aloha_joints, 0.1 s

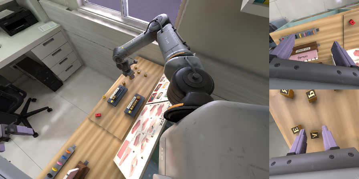R joints 86 81 -124 92 -66 -15 48, 283 -619 52, -19 -27 -94, -82 58 0, 40. L joints 63 -23 -9 51 3 -115 154, 640 -34 330, 0 -6 -100, -74 -67 4, 94. Torso joints 660. Base. Head -81 60. Camera 170 -66 796, 7 -49 -87, -99 -15 0
[1.094, -0.398, -0.161, 0.894, 0.049, -2.006, 2.694, 1.00, 1.500, 1.408, -2.164, 1.598, -1.160, -0.263, 0.838, 0.43, 0.660, 0.000, 0.000, 0.000, -1.422, 1.050]

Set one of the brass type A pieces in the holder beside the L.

[1.093, -0.398, -0.161, 0.895, 0.049, -2.006, 2.694, 1.00, 1.463, 1.382, -2.173, 1.573, -1.114, -0.255, 0.836, 0.41, 0.660, 0.000, 0.000, 0.000, -1.422, 1.050]
